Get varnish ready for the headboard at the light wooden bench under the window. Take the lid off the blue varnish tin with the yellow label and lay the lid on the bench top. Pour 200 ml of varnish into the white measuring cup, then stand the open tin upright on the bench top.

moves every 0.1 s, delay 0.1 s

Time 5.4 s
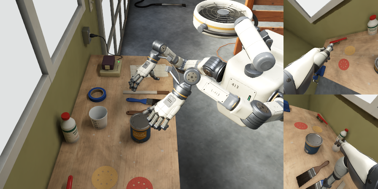C544 R510730496505598479420491441096t515463606i521630607m504631608r487631604l469624585e565733544 L522692403497600500582503558000t563404580i523428600m505425606r487430601l469438587e603668392

R497512491484508495500 L500518513500511502500l500502499
R498512491483508495500 L500518513500511502500i500503498m500503498r500503498l500502498
R498512490483508496500 L500518513500511502500i500502498m500503498r500503498l500502498
R498512490484508496500 L500518514499511502500i500503498m500503498r500503498l500502498
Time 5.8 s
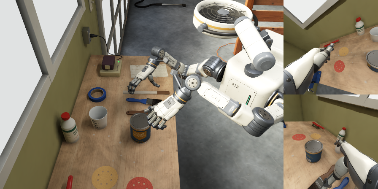C544 R509734491509589454412485454096t515464607i521629607m504630609r487631604l469624585e571742539 L522700409494600500590505543000t564405580i523431599m505428604r487433599l470441585e604672387

R498512490484508495500 L500518514499511502500r500502498
R498512490483507495500i500500501m500499500r500499501l500501499 L500518514500511502500i500503498m500503498r500503498l500502498
R498512490483508495500 L500518513500511502500
R498512490484508495500 L501518513500511501500t499499500i500502498m500502498r500502498
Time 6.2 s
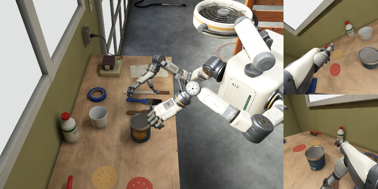C544 R508739486508574433407482469096t515464607i521629607m504630609r487631605l469624585e578750532 L522708416491600500596509527000t564405580i523434596m505432602r487437596l470443583e605677384

R499513489484508496500 L501518513500511501500t498498500i500502498m500502498r500502498l501501498
R499513489484508496500t500501501i500499501m500499501r500499501l501499501 L500518513499510502500t495498499i500502498m500503498r500502498l501501498
R499513489484508495500t500502501i500497501m500499500 L500518514499510502500t496498499i500502498m500503498r500502498l500501498
R499515490484508495500t500505504i500496503m500498501r500498502l501498502 L500518514500511502500t497499499i500502498m500502498r500502498l500501498
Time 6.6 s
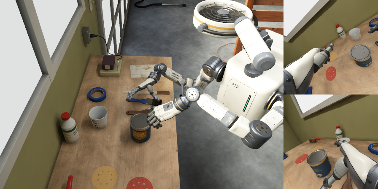C544 R507744480502552414402483487096t515465607i521628609m504629609r487630606l470624585e588758519 L522717422488599500599511509000t561402579i523437593m505435599r487440594l471445580e604684382

R499518490483508495500t500501501i500498501m500499500 L500518514500511502500t496498499i500502498m500502498r500502498l500501499e500510498
R499520490483508495500t500504503i500498502m500499501r500497502l500499502 L500518513500511502500t496498499i500502498m500502498r500502498l500501499
R499523490484508495500t500500499i500500501m500501500r500498501 L501518514500511502500t496499499i500502498m500502498r500502498l500501499
R500525490484507495500t500504503i500497502m500499501e518502480 L501518513500511502500i500502498m500502498r500502498
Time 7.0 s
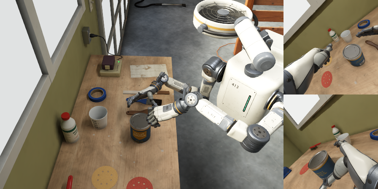C544 R506750475495531405401489501096t515468610i521625610m504628610r487628608l470622587e594761509 L522724428486599502599514494000t557401578i523439591m505438597r487442591l470446579e604688381

R500524491485507496500t499500500i500499500m501500500e517500489 L500516512500510502500t499500500i500502498m500502498r500502498l500501499
R500522493487507496500t500504503i500498501m500499501e514499493 L500514511500509502500t499500500l500501499
R500516495491505497500t500498499i500502499m500501500e510499496 L500511509500507501500m500501499
R501511496494503498500t500501500i500500501m500499500e506500499 L500508506500504501500i500501499
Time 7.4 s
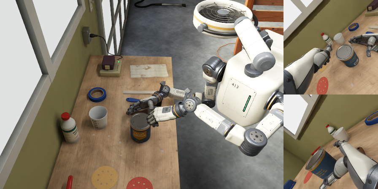C544 R505759472486509401401497514096t515470611i521623612m504627610r487626608l470622587e601761503 L522731433484599504596517479000t555400578i523441589m505440594r487444589l470447578e604693381

R500506498496502499500t500504503i500497502m500498501e503500500 L500504503500502501500t509503502m500501498r500500498l500502498
Rt500498499i500501499e501500500 L500501501500501500500
Lt508503502
Rm500500501
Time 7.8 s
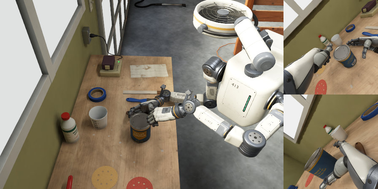C544 R505762471483503402401500517096t515472613i521622613m504626611r487626608l470622587e603761502 L522733435483598504595517475000t561403579i523442588m505441593r487445587l470449576e604695381

Rt500499500i500500501r500499501l501499501
R500500498t500501501i500499501m500501500
R500499494t500505503i500496502m500499500r500498502l501498502e500499503
R499498488t500501500i500498501e501499505
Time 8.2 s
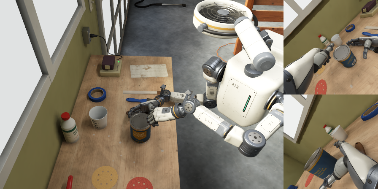C544 R505762470483503402401500517096t515469611i521625612m504626612r488626609l471621588e603761502 L522733435483598505595517475000t564404580i523442588m505441592r487445587l471449576e604695381

R498498483t500503502i500497502m500498501r500498502l501498502e500499506
R497498479t500499499i500502499m500501500e499500506
R497498477t500501501i500499500m500500501r500498501e497500506
R497498477i500499501m500497503e496499506
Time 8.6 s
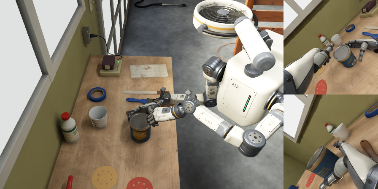C544 R504761463483503401401500517096t515472613i521622613m504625612r488623611l471619590e603761505 L522733435483598505595517475000t564404580i523442588m505441592r487445587l471449576e604695381

R498497478t500499500i500499501m500499500e495499507
R498498482t500503502i500498502m500499500e495500506
R499499488t500498499i500501500m500499500e496500505
R499499494t500502501i500499501m500498502e497499504
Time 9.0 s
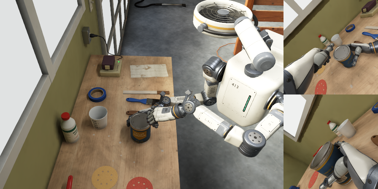C544 R503760454483503401401500517096t515472614i521621614m504624613r488622611l471619591e601761507 L522733435483598505595517475000t564404580i523442588m505441592r487445587l471449576e604695381

Rt500499499i501500500m500501500e499500502
R500500499t500503502i500498501m500501500
Rt500500501m500499501
Rt500505504i500495504m500495504r500496503l500497503
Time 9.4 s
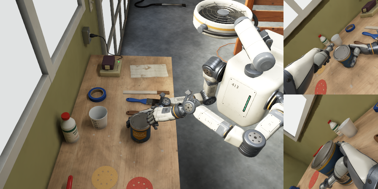C544 R503760452483503402401500517096t515473615i521620615m504624614r488622611l471619591e601761508 L522733435483598505595517475000t564404580i523442588m505441592r487445587l471449576e604695381

Rt500504502i500496503
Rt500503501i500495503m500495503r500496503l500497503
Ri500500499m500495503r500496503l500496503
Rt500501500i500501499m500495503r500496503l500496504
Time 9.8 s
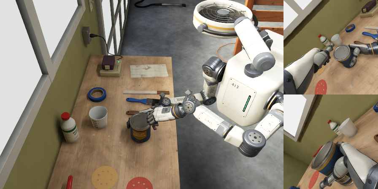C544 R503760452483503402401500517096t515477617i521617617m504619618r488618614l471616593e601761508 L522733435483598504595517475000t564404580i523442588m505441592r487445587l471449576e604695381

Rt500502501m500496503r500496503l500496504
Rt500503502m500496503r500495503l500494504
Ri500501500m500496503r500495503l501500500
Rt500503502m500495503r500495503
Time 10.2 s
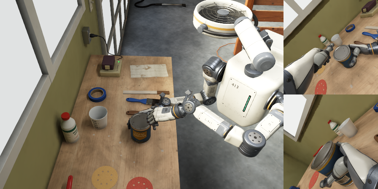C544 R503760452483503402401500517096t515480618i521618616m504612622r488612619l472608600e601761508 L522733435483598504595517475000t564404580i523442588m505441592r487445587l471449576e604695381

Rm500494503r500495502
Rt500502502m500494502r500495502
Rt500504503m500494501r500499500
Rt500505503m500500499r500501500
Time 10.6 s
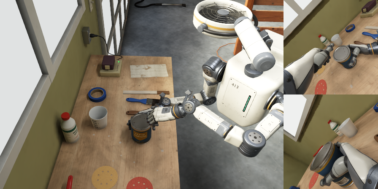C544 R503760452483503402401500517096t515482620i521619616m504607625r488608621l472612597e601761508 L522733435483598504595517475000t564404580i523442588m505441592r487445587l471449576e604695381

Rt501505501i500496501m500499500r500501500
Rt501509503i500494503m500497501r500499500
Rt500509502i500494503m500494502r500496501
Rm500494501r500497501
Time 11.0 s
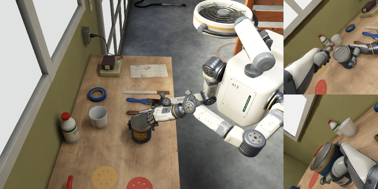C544 R503760452483503402401500517096t515486622i521615618m504608625r488609621l472612597e601761508 L522733435483598505595517475000t564404580i523442588m505441592r487445587l471449576e604695381

Ri500498501m500493501r500498501
hold
Rr500497501
hold
